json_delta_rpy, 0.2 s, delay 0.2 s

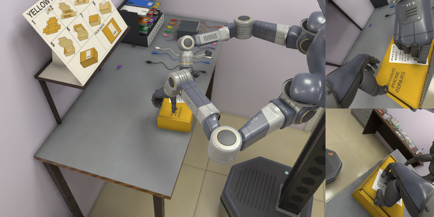R 507 71 63, -2 4 -100, -46 89 5, 21, tips 13 24 105, 16 75 107, 6 44 75, -10 41 66, -22 39 59. L 553 211 102, -11 4 -99, -89 44 11, 69, tips 15 -12 125, 21 -103 125, 4 -89 126, -12 -75 122, -27 -76 109. Base. Camera 184 1000 1005, 31 -62 -73, -90 -43 -2

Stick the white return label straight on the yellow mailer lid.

{"right": {"grip": 0.26, "thumb": {"thumb_x": 0.3, "thumb_y": -1.1, "thumb_z": 0.1}}, "left": {"position": {"x": -15.5, "y": 5.8, "z": 3.2}, "rotation": {"roll": -3.3, "pitch": -2.8, "yaw": -9.2}, "grip": 0.62, "thumb": {"thumb_x": 0.5, "thumb_y": -2.9, "thumb_z": -0.5}, "index": {"index_x": -0.5, "index_y": 3.3, "index_z": 0.7}, "middle": {"middle_x": 0.0, "middle_y": 3.8, "middle_z": -0.5}, "ring": {"ring_x": 0.0, "ring_y": -2.0, "ring_z": -0.4}, "little": {"little_x": -0.1, "little_y": -9.5, "little_z": -0.8}}}
